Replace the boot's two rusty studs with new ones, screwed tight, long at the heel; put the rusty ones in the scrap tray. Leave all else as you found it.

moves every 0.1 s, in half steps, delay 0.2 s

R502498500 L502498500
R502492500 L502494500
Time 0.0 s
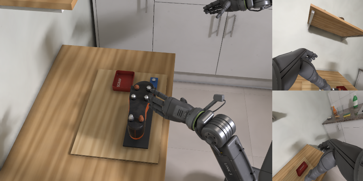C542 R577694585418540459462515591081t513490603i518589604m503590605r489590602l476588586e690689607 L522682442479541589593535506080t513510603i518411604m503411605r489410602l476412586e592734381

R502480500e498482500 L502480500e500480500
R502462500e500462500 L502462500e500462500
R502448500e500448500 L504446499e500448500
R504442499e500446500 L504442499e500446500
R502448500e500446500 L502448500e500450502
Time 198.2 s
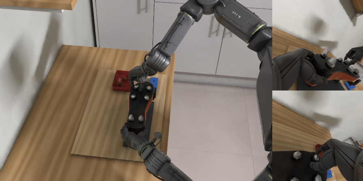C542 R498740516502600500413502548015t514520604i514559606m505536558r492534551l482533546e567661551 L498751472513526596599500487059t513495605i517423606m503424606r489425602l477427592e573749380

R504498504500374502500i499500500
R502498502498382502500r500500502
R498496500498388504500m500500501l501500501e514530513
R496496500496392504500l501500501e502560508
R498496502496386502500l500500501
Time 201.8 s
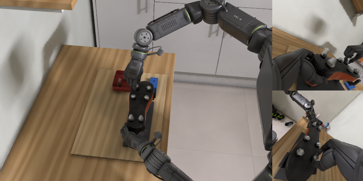C542 R497740517501600502443502418005t512527604i517551605m505537558r491534552l482533546e575670559 L498751472513526596599500487059t513495605i517423606m503424606r489425602l477427592e573749380

R506498498498584502500t506516495i495485494m500500497r500500498l500501498e489430472
R506500496500586500500t509514496i495487495r500501498e494480490
R502498496500602500500t511511497i496489496m500500498r500501498e498538510 Lm500510498r501506500
R500498500502618502500t506507498i499493497m500501498r500501498l500501499e486576511
R500496502502630504500t505505499i500494498m500501500r500501499
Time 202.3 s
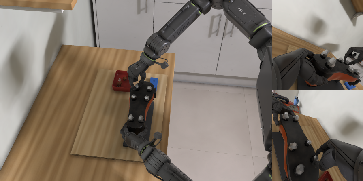C542 R498740517502600500403502475005t511526604i514551606m506537554r492534549l482534544e575659557 L498751472513526596599500487059t513495605i517423606m503424606r489425602l477427592e573749379

R500496500502634504500t502504499i500496498m500500501r500501500l500500501
R500498498502634502500t501508498i501492498m500500503r500500501e423502435
R500500496502634500500t502514496i502486496m500500502e412468406
R502500496502634498500t503519493i503481493m499500500l501500500e409446382
R502496498504624500500m500500498r500501499l500501499e421442379
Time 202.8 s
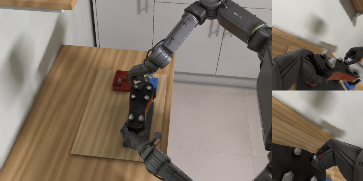C542 R497740517501600499424502565007t513526604i513552605m506537555r492535549l482534544e564665549 L498751472513526596599500487059t513495605i517423606m503424605r490425602l477427592e573749379

R502496498504604500500t503516495i503483494e440454392
R502496498502574500500t502509498i502490497r500500499e459468416
Rt500501500i500499500m500500501r500499501l500499501
R502496500500506498500t500499500i500501500l500499501e493482474
R502496500500470498500t500499500i499502500
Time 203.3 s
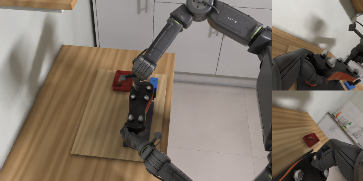C542 R497740517500600499491501600006t513526604i513552606m506537553r492536548l481535544e553656530 L498751472513526596599500487059t513495605i517423606m503424605r490426602l477427592e573749379

R502498500500436498500t501498500i500502500m500500501
R502498500500402500500t501498500i500502500e540488560
R504500498500378500500t500495500i500505500m500499502r500500502l501500501e560520601
R504500496498364500500m500499503r500499504l500500502e579556627
R504500498498360500500m500499504l501499504e593586634
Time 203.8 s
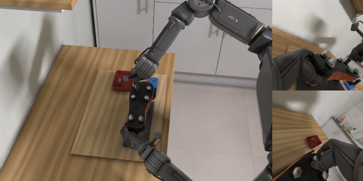C542 R497740517501600500455501589011t513523605i513555606m506537555r492535549l481534544e558653537 L498751472513526596599500487059t513495605i517423606m503424605r490426602l477427592e573749379

R504498502500360502500t500499500m500499503r500499504e599590618
R502496504500364504500m500499503r500500502e587578588
R504498504500372504500t500501500m500500502r500500502l500500501
R502496502498380502500l500500501
R500496502498388502500m500501501l500500501
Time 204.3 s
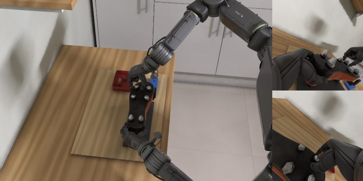C542 R498740517502600501400502507016t513519605i513559606m506535560r492534554l482533549e576668560 L498751472513526596599500487059t513495605i517423606m503424605r490426602l477427592e573749379

R498496502498394502500m500501501
R496496502498392502500
R498498500496382502500m500500501
R500496496496368502500e443552466
R502496494496360502500
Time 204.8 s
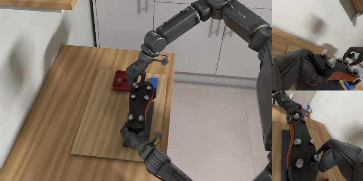C542 R497740518502600503428503431015t513520605i513559606m506536562r492534555l482533550e577675561 L498751472513526596599500487059t513495605i517423606m503424605r490426602l477427592e573749379

R502496494496368502500t500502500i500496499
R502498494496390500500t500507499i501490498m500500499r500500499e425520431
R504498496498418500500t500504500i500494500m500501500r500500501e435492435 Le496498502
R502498498500452500500t500504500i500496500
R502496500502486500500t499500500i500499500
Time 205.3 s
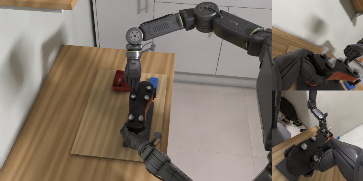C542 R497740517500600500512500401009t513524604i513554605m506536562r492534555l482533550e562681549 L498751472513526596599500487059t513495605i517423606m503424605r490426602l477427592e573749379

R502498500502524500500t500508498i501492497m500500499r500500498l500500499e512488510
R504498500502558500500t501515495i502486494m500500497l500500498
R504498500502594500500t502518494i503483493l501500498
R502498500502618500500m500500497r500500497l501500498e574470561
R502498500500630500500t503517494i503483494m500500497l501500498
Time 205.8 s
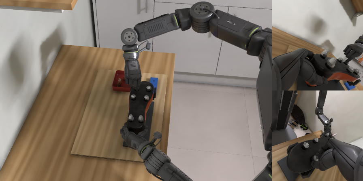C542 R497740517500600501505501400006t512526604i513552604m506537560r492534554l482533548e565677552 L498751472513526596599500487059t513495605i517423606m503424605r490426602l477427592e573748379

R502498500500628502500
R502496498498616502500m500500497r500500498l500500498
R504496496498602504500e516434499
R504498496498592502500e504444490
R506498496498590502500i503482493m500500498r500500498l500501498e502478496
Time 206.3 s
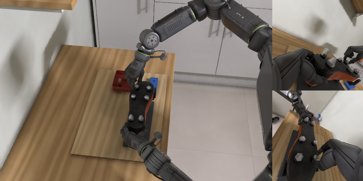C542 R497740517502600502425502434005t513527604i513552605m506537556r492534551l483533546e576666559 L498751472513526596599500487059t513495605i517423606m503424605r490426602l477427592e573749379

R504498496498596500500e500518504
R500498498500604502500e492550506
R498496500502618504500m500501499r500501499l500501499
R498496500502630504500
R498496498502638502500e424506443
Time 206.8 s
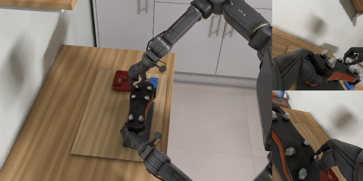C542 R498740517502600500400502499005t511527604i515552605m506537554r492534549l482534543e576668559 L498751472513526596599500487059t513495605i517423606m503424605r490426602l477427592e573749379

R500498496500640500500t505517494r499501499e409476416
R502500496502640500500e404446390
R502498496502636500500e411428372
R502496498504618500500t506517494r500501499e427438377
R502496498504592498500t505512497i501488496e448456398
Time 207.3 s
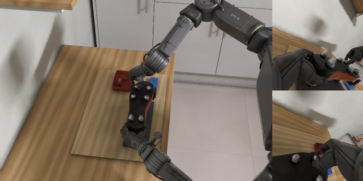C542 R497740517501600498447502584006t511526604i515551605m506538553r491535548l482535543e558662542 L498751472513526596599500487059t513495605i517423606m503424605r490426602l477427592e573749379

R502496498502556498500t501504499i500496499
R502496498t499500500i500501500r500499500
Rt500499500i500501500 Lt500469495i499515500m501510499
Rt501499500i501502500
Rt501498500i500502500
